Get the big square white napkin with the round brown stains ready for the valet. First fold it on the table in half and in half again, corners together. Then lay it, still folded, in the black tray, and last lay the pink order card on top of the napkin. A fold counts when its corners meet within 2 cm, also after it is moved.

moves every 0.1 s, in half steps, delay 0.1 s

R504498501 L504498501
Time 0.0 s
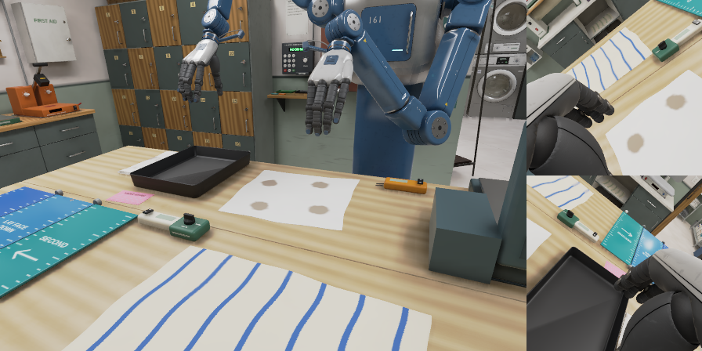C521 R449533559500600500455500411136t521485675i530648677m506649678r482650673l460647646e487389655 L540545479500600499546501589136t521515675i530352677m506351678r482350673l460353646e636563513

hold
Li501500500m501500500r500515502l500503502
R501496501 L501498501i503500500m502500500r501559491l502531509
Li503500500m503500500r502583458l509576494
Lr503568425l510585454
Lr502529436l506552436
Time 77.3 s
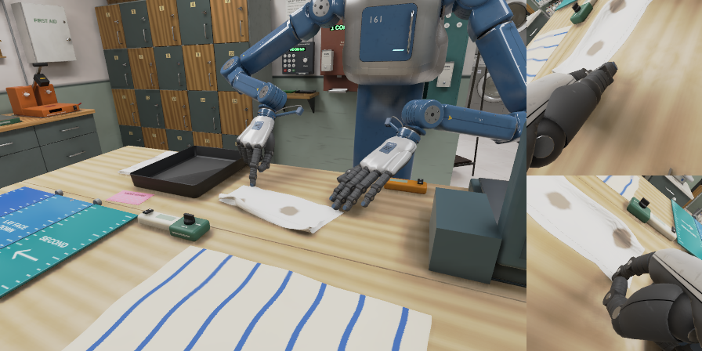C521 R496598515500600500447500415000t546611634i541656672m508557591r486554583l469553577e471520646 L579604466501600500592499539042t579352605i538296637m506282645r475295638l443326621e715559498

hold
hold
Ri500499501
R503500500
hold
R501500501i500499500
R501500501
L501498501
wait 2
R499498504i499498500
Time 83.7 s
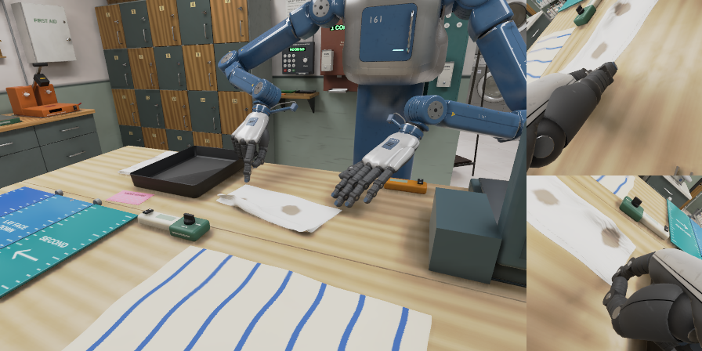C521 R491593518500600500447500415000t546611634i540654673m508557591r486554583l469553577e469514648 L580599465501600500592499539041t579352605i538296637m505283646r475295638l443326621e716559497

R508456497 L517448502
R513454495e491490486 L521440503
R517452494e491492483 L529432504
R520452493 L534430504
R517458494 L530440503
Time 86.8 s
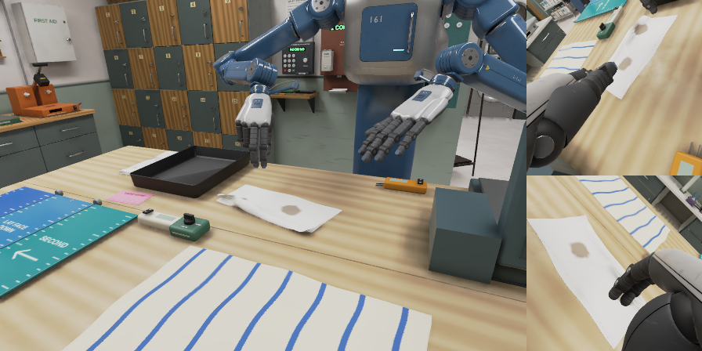C521 R499576498500600501482501402096t521509677i533624678m509627678r486558594l470555584e465515632 L597569464501600500592499539042t579352605i538296637m506283645r475295638l443326621e729546487

R513498441496464499500t500508500i500496500m500489500 L528472496
R512500446499464499500t500503500i500496500m500495500 L527474494500502500500
R512500448499462499500t500502500i500497500m500496500 L525476496500506500500
R509500454499462499500t500507499i500495499m500496499r500500498l501501499 L522478493500510500500
R509502457499464499500t500499500i500499500m500499500r500499500l501500501 L521480495500512500500
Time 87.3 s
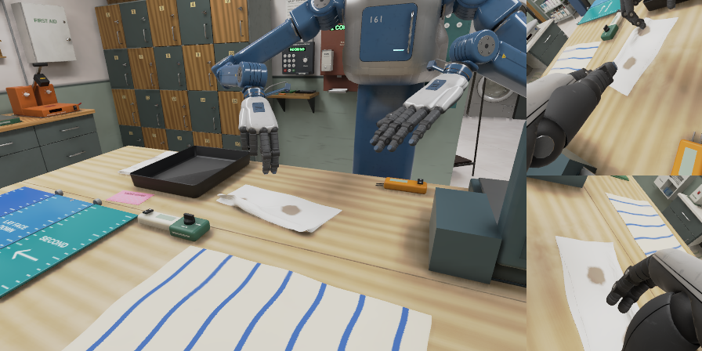C521 R501576482500600501516501401073t521519677i533614678m509615678r486558594l470555584e464518617 L604562462501600500593500537042t579352605i538296637m506283645r475295638l443326621e735541486

R508504459499464499500t500504500i500497500m500497500l501500500 L521482498501512499500
R508506459497464500500t500498500i500501500m500500501l500500501 L520482496501512501500
R508506459497464500500t500499500 L518482495501512501500
R509506460499464499500m500501500 L520482496501512501500
R508504459499464499500 L518482498500512500500
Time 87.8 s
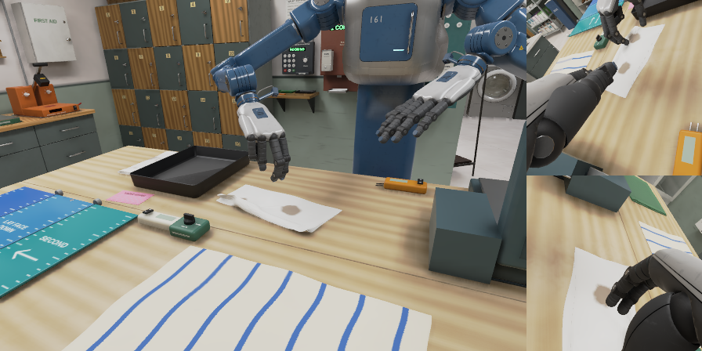C521 R503578470500600500549500413069t521522676i533612678m509612678r486557594l470555585e466520603 L609558460500600500596500526042t579352605i538296637m506283645r475295638l443326621e741534483

R509506460500464500500 L518482495500510500500
R508506461500466500500 L517484496501510501500
R508504464500470500500 L515486498501510501500
R504502474500478500500 L513488501500508500500
R503500484499486501500 L508490500500504500500
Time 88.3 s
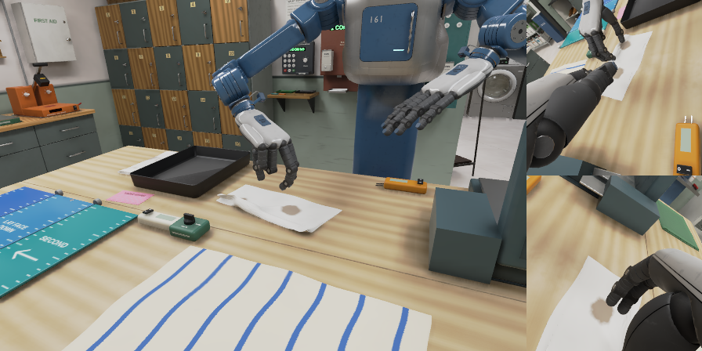C521 R505580459501600500574500433070t521521676i533612678m509612678r486557594l470556585e470522585 L613554459500600500599500516042t579352605i538296637m506283645r475295638l443326621e746528482

R503498494499492501500 L504494501500502500500
hold
R500498503
hold
hold
hold
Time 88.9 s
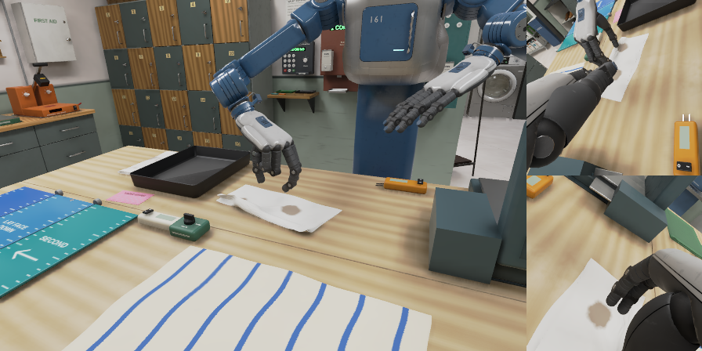C521 R505581457500600500579500439070t521521676i533612678m509612678r486557594l470556585e471522581 L614553459500600500599500514042t579352605i538296637m506283645r475295638l443326621e747527482

hold
R499500504 L499500504
hold
R499498501 L500498503
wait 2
R502516504497500500500
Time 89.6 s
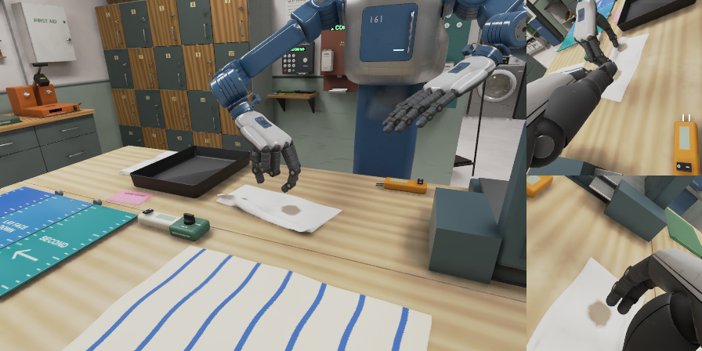C521 R505581457500600500579500438070t521521676i533612678m509612678r486557594l470556585e471522581 L614553459500600500599500514042t579352605i538296637m506283645r475295638l443326621e746527482

R502534504
R502544504496502502500
R501542501494502503500e507514501
R502542504
R500534503496500502500
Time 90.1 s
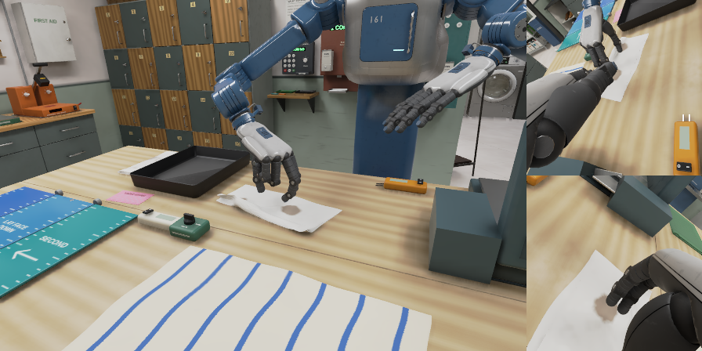C521 R505589457499600498578499438070t521521676i533612678m509612678r486557594l470556585e473525583 L614553459500600500599500514042t579352605i538296637m506283645r475295638l443326621e746527482

R500518503
R500506503
hold
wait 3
R500500503
R500504503
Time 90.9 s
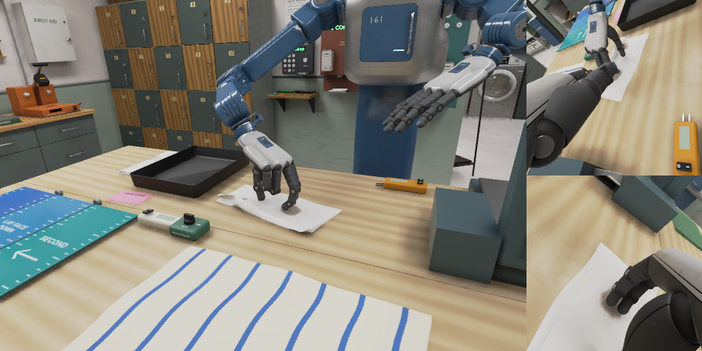C521 R505594457498600496578499438070t521521676i533612678m509612678r486557594l470556585e473527584 L614553459500600500599500514042t579352605i538296637m506283645r475295638l443326621e746528482

R500504503
R501504501
R501504501
hold
hold
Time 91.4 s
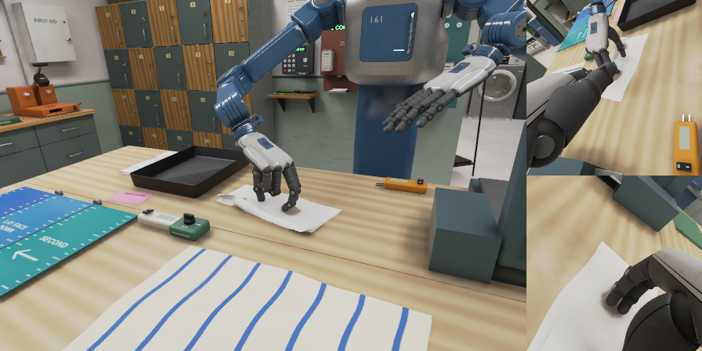C521 R505595457498600496578499438070t521520676i533612678m509612678r486557594l470556585e474527584 L614553459500600500599500514042t579352605i538296637m506283645r475295638l443326621e746528482

hold
R500504503500500500500
Rt500500501
Ri501500501
R500502503
hold
R500504503
Ri500501500
Rt500501500
hold
Rt500501499
Rt500504499i500496499m500497500
Rt500507500i500492500m500493500
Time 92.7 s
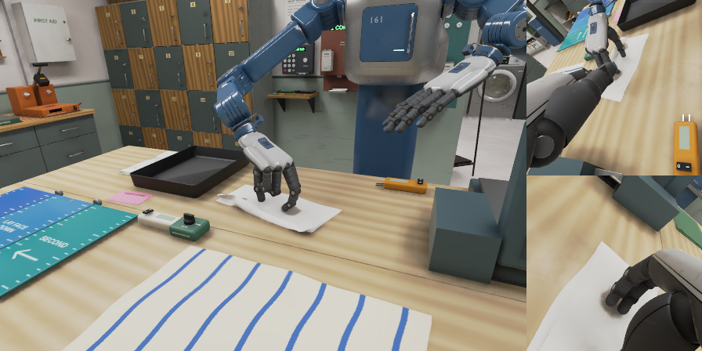C521 R505595457498600496578499438070t521521677i534612678m509612678r486557594l470556585e474527584 L614553459500600500599500514042t579352605i538296637m506283645r475295638l443326621e746528482

R500504503500500503500t500510500i500489500m500490500
Rt500511500i500489500m500489500
Rt500509500i500494500m500495500
R499504504t500503500i500495500m500496500
Rt500503500
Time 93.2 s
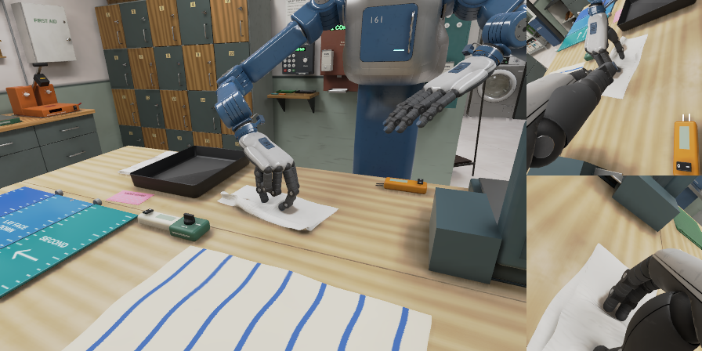C521 R505595456497600496578499438046t521532677i534601678m509599678r486557594l470556585e474527583 L614553459500600500599500514042t579352605i538296637m506283645r475295638l443326621e746528482

Rt500506499i499495499m500496499r499501499l500500499
Rt501520495i498488497m500490497r500501496l500500497
Rt503529492i498484496m499486495r500500496l501501496
Rt502520495i499489498m499490497r500500496l501501496
Rt500503500i500497500m500497500r500500496l501501496
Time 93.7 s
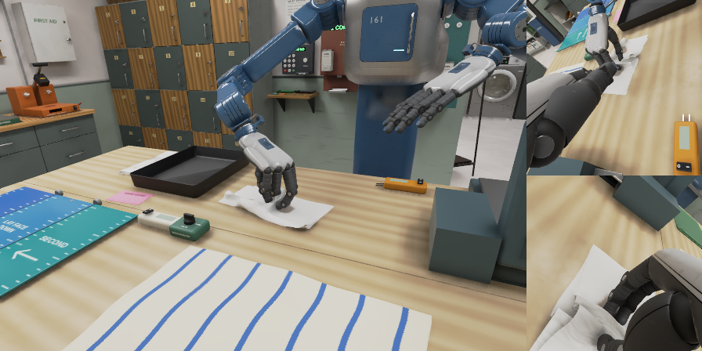C521 R505596457497600496578500438015t522552672i532589676m509588675r486557591l470556582e474527584 L614553459500600500599500514042t579352605i538296637m506283645r475295638l443326621e746528482

Rt499492503i501501501m500501502r500500496l501501497
Rt499490504i501502502r500501496l501501497
Rt499492503i501502502m500501502r500501496l500501497
Rt499495502r499501496l500501497
Rr499502498
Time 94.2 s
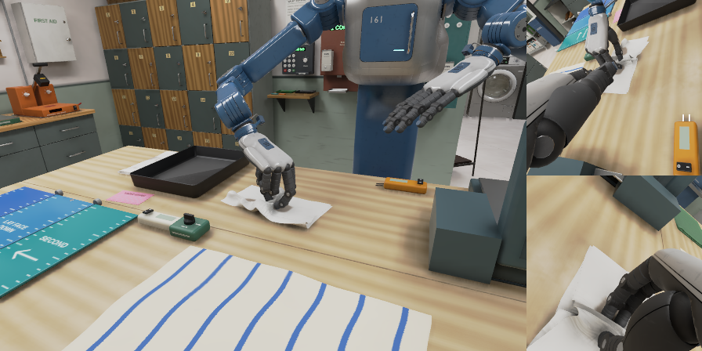C521 R505596457497600496578500438015t522549675i533585676m508586676r486558585l470558576e474527584 L614553459500600500599500514042t579352605i538296637m506283645r475295638l443326621e746528482

Rt500498501r499502500l500500501
Rr500501503l501499503
R500498503t500497501r500499504l501498504
R500486503r500499504l501498503 L500498503
R500470503r500499503l500499503 L497498503
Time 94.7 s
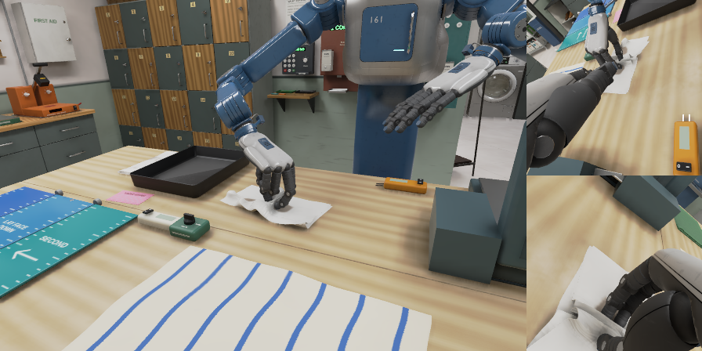C521 R505596457497600496578500438018t522547676i533586677m508587677r486559586l470557578e474527584 L614553459500600500599500514042t579352605i538296637m506283645r475295638l443326621e746528482

R500454506500504500500m501500501r500500503 L493498505
R498444514500512500500t500496500i500505501m501505501r500499506l500499505 L486500506
R494434527500522500500t500493501i500508501m500509501r500499504l501499504 L472504507
R489432542501530499500t500492500i500509500m500509500r500500503 L461508508500502500500
R491452546500534497500r500500501 L464508507500504500500
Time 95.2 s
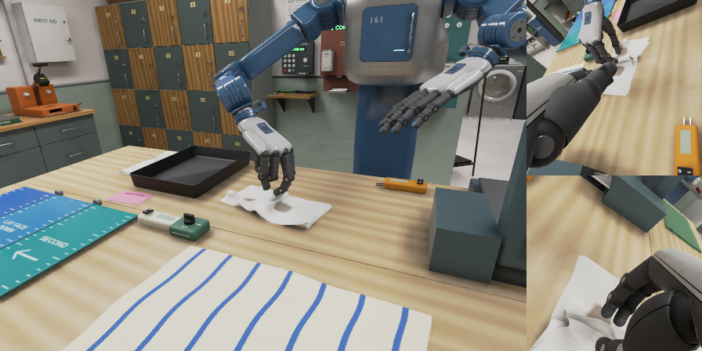C521 R504584459496600497572500431029t522541677i533592678m509592678r486557593l469555584e470523589 L611553459500600500599500514042t579352605i538296637m506283645r475295638l443326621e743530481

R491476546500536497500 L473508506500506500500
R492492547500538497500 L479510502500506500500
R492496550501538499500 L479512502499506501500
R491498554501538499500 L476514503499506501500
R491498554501538499500 L476512503500506500500
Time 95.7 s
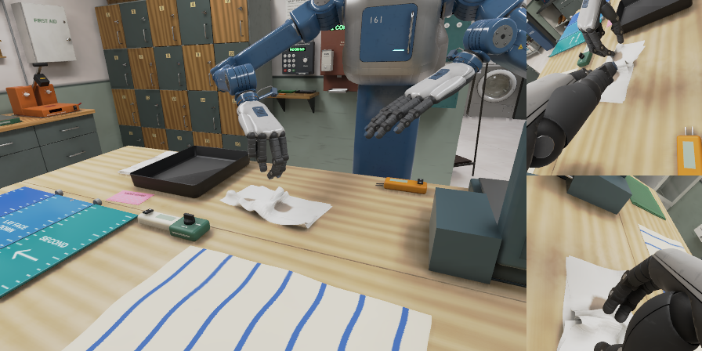C521 R501577472497600498545499411040t521536676i533597678m509597678r486557594l470555584e465519606 L603557460500600500600500509042t579352605i538296637m506283645r475295638l443326621e734534478

R490500556501536499500 L475512501500506500500
R491498554500536500500 L473514503499508501500
R491498554500538500500 L473514503499508501500
R491498554501538499500 L476514503500506500500
R491498554501538499500 L475514501500506500500
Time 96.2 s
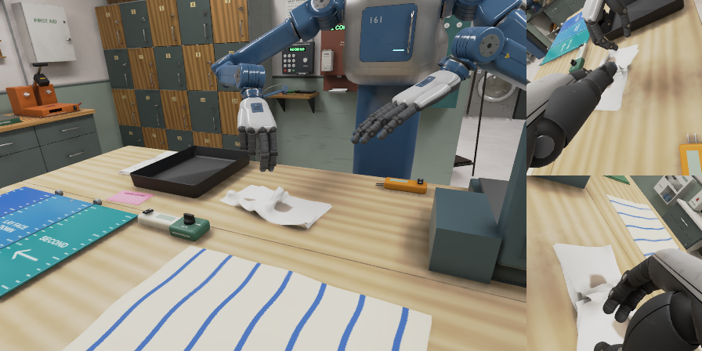C521 R499577486498600498511498401040t521536676i533597678m509597678r486557594l470555584e464516623 L596561461501600500600499502042t579352605i538296637m506283645r475295638l443326621e727537477

R491500554503538500500 L475514501499506501500
R493500556503538500500 L475516501499506501500
R491498554503538500500 L475514504499506501500
R493498556503536500500e501488531 L476514503500506500500
R491500554503536500500e501488525 L476514503501506501500
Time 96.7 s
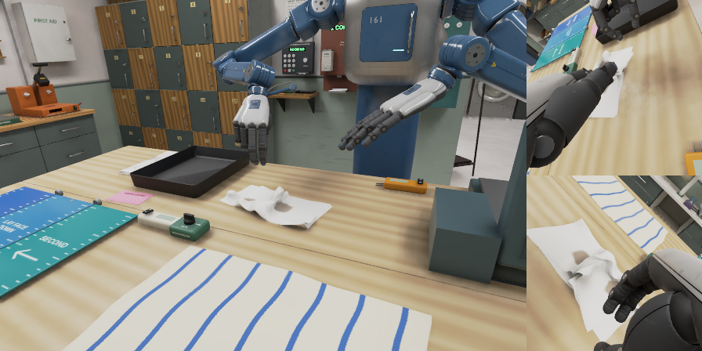C521 R496577500500600499476499403040t521536676i533597678m509597678r486557594l470555584e465513636 L588565461501600500600499496042t579352605i538296637m506283645r475295638l443326621e720540475

R494500548503534500500 L477512501500506503500
R495500541503530500500 L480510501499504501500
R497498530503522500500 L487506502499504501500
R498500520503512500500 L493504502
R499500510
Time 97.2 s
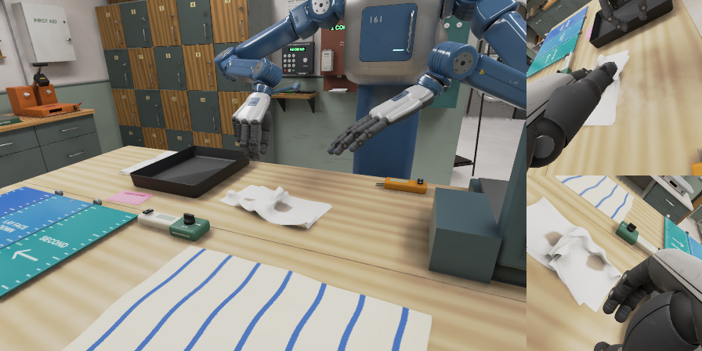C521 R494577512501600499449499414040t521536676i533597678m509597678r486557594l470555584e465510644 L582568461501600500600499491042t579352605i538296637m506283645r475295638l443326621e714542475

hold
hold
L503498503500500500500
hold
R503498503500502500500
L503498500
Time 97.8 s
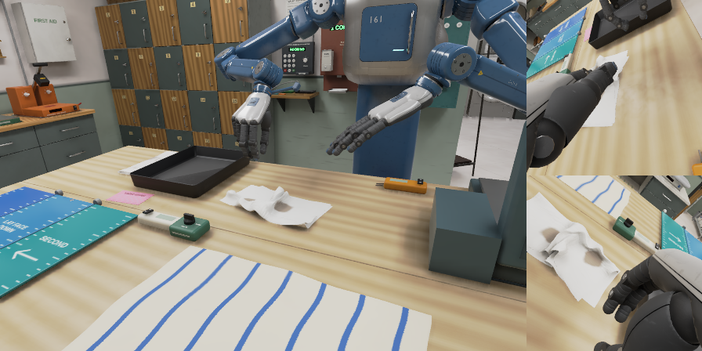C521 R494577513501600500448500415040t521536676i533597678m509597678r486557594l470555584e465509644 L582569462501600500600499491042t579352605i538296637m506283645r475295638l443326621e713542475

R503496500
R503496500
L504498501
hold
hold
Rt506502501i501506501m500502500
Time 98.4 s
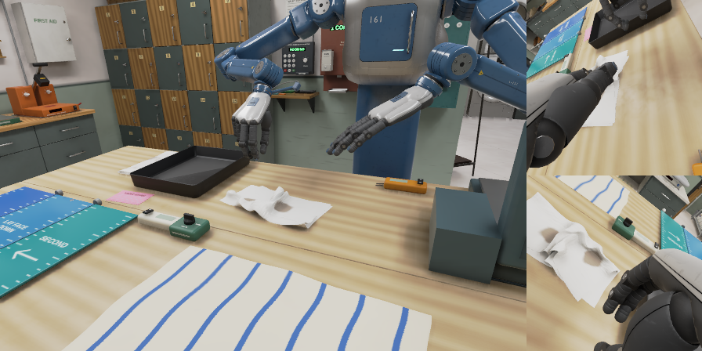C521 R494577513501600500447500415040t521536676i533597678m509597678r486557594l470555584e465510644 L582569462501600500600499491042t579352605i538296637m506283645r475295638l443326621e714542475

Rt540521496i503534500m500519505r500499507l500500502
Rt567549479i504567489m500559504r497513549l499500520
Rt563573455i503585468m498597482r491573576l489531557
Rt524581440i501563466m497589466r489634542l476592551
Rt489565448i500533474m497553467r493622497l471609514
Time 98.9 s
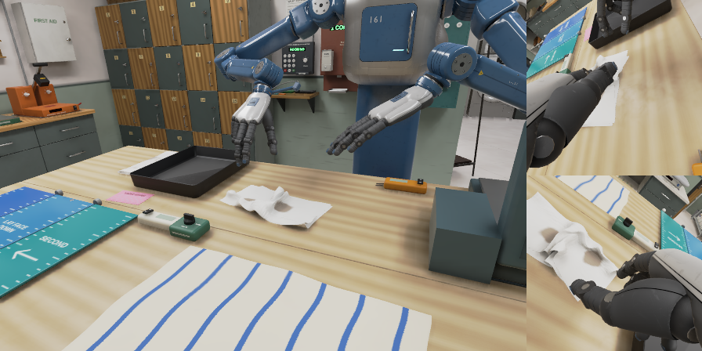C521 R494577513501600500447500415062t598598644i538681658m508682673r479601667l466570632e465510644 L582569462501600500600499491042t579352605i538296637m506283645r475295638l443326621e714542475

Rt482534473i500514486m499520482r499564474l483579479
Rt489509496i501505496m500504496r501516488l496529481
Rt495494510i502493508m500464524r501490507l500506495
Rt491483520i502473524m500386525r504429525l505468519
Rt478476522i503466525m501352467r508369489l518407513
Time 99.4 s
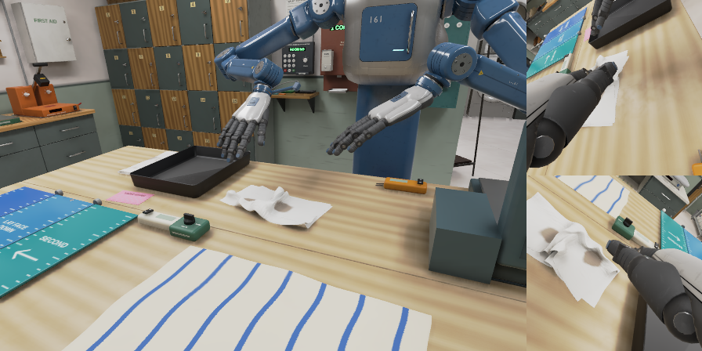C521 R494577513501600500447500415031t582640614i539696646m506689667r476686655l442668627e465510644 L582569462501600500600499491042t579352605i538296637m506283645r475295638l443326621e714542475

Rt465478517i502468520m501394415r509381431l525389464
Rt467487507r502440415l518426436
Rt477494499i499490505r501489454l510481446
Rt493493493i499495502m500501493r501500490l503501478
Rt503492497r500502496l501502492
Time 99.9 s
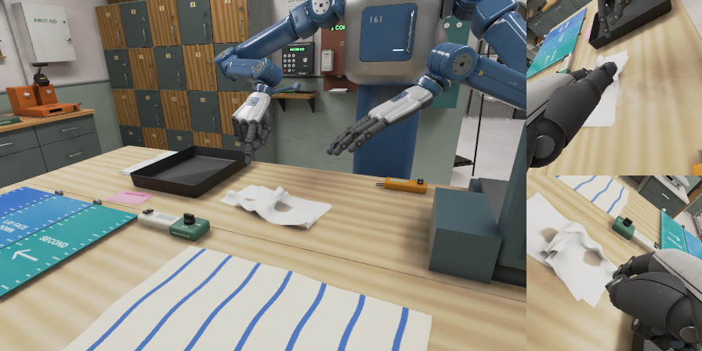C521 R494577513501600500447500415000t545618635i541658672m507556593r485552588l468552583e465510644 L582569462501600500600499491042t579352605i538296637m506283645r475295638l443326621e714542475

R506504497t501496499 L497510500500498500500
R511512491t500497499r500500497 L489528498500492500500
R518524484t499498500r500500498 L477552495500486500500
R522532476 L467572492500482500500
R521536473500498503500 L463584490499480501500
